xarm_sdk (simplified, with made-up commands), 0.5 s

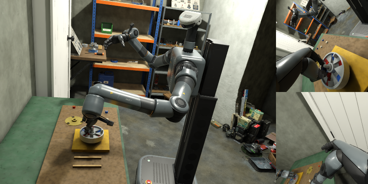R 509 -103 351, -3 92 -38, 100 1 -5, 96, tips 17 -13 122, 29 106 124, 6 107 125, -18 107 121. L 519 494 82, 32 -11 -94, 2 99 -11, 1, tips 16 -34 123, 25 -59 125, 6 -44 70, -13 -40 62. Camera 322 1357 648, -1 -92 -38, -99 -5 13
right.set_servo_cartesian([509.1, -102.6, 350.9, -172.2, -67.1, 83.4])
right.set_gripper_position(850)
right.move_thumb(16.8, -12.7, 121.9)
right.move_index(29.1, 105.9, 123.5)
right.move_middle(5.6, 107.0, 124.6)
right.move_ring(-18.0, 106.8, 121.1)
left.set_servo_cartesian([519.1, 493.6, 81.7, -173.5, 18.8, -179.1])
left.set_gripper_position(8)
left.move_thumb(16.4, -34.0, 123.5)
left.move_index(24.5, -58.6, 125.0)
left.move_middle(5.6, -44.2, 69.7)
left.move_ring(-13.2, -40.5, 61.7)

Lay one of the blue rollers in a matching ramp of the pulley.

right.set_servo_cartesian([508.8, -102.7, 351.1, -172.2, -67.2, 83.4])
left.set_servo_cartesian([518.7, 493.5, 78.4, -173.6, 18.8, -179.1])
left.set_gripper_position(0)
left.move_thumb(17.3, -38.1, 122.4)
left.move_index(24.5, -53.9, 123.1)
left.move_middle(5.6, -44.2, 70.3)
left.move_ring(-13.2, -40.5, 62.5)
